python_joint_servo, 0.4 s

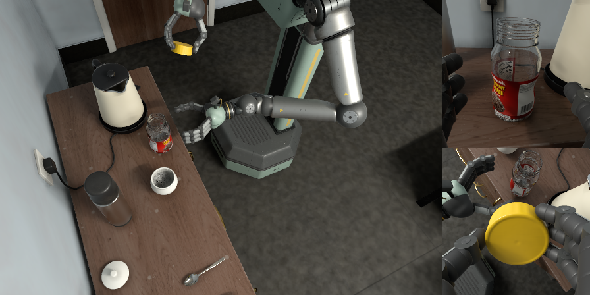R joints 145 5 -121 114 -30 8 -126, 497 132 322, 40 41 -82, 85 -50 17, 59, tips 0 -37 145, 23 27 147, 0 39 147, -23 33 147. L joints -10 51 -36 121 38 -15 121, 560 262 111, 99 -12 -6, -13 -99 -2, 103, tips 0 60 145, 23 -60 147, 0 -61 147, -23 -61 147. Torso joints 712. Camera 749 860 1009, -26 -44 -86, -90 42 5
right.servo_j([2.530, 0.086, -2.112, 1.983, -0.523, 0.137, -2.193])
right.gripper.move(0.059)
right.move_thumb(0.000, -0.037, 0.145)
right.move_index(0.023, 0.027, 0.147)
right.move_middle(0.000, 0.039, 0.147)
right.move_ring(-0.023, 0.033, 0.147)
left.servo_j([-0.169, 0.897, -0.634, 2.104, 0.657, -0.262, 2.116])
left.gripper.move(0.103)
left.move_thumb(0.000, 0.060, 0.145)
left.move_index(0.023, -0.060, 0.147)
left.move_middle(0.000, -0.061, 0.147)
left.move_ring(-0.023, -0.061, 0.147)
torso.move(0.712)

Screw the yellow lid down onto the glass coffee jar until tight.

right.servo_j([2.530, 0.085, -2.112, 1.985, -0.523, 0.135, -2.192])
right.gripper.move(0.044)
right.move_thumb(0.000, -0.013, 0.139)
right.move_index(0.023, 0.013, 0.143)
right.move_middle(0.000, 0.025, 0.145)
right.move_ring(-0.023, 0.018, 0.144)
left.servo_j([0.018, 0.748, -0.686, 1.812, 0.557, -0.170, 2.165])
left.gripper.move(0.098)
left.move_thumb(0.000, 0.058, 0.145)
left.move_index(0.023, -0.056, 0.147)
left.move_middle(0.000, -0.057, 0.147)
left.move_ring(-0.023, -0.056, 0.147)
